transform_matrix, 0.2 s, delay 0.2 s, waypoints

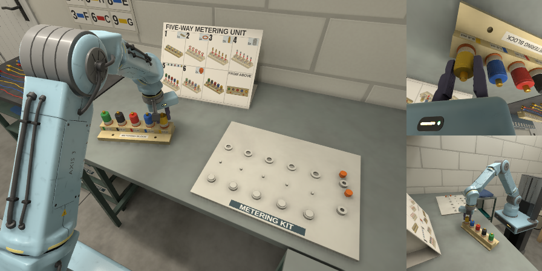R 602 113 76, 1 0 -100, -76 65 -1, 29. Base. Camera 118 -313 599, 63 33 -70, 42 -91 -5
matrix: -0.645 -0.764 0.006 0.602 -0.764 0.645 -0.002 0.113 -0.002 -0.006 -1.000 0.076; gripper: 0.029
base: 0.000 0.000 0.000

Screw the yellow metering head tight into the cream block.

matrix: -0.998 0.059 0.014 0.615 0.059 0.998 0.001 0.119 -0.014 0.002 -1.000 0.076; gripper: 0.019
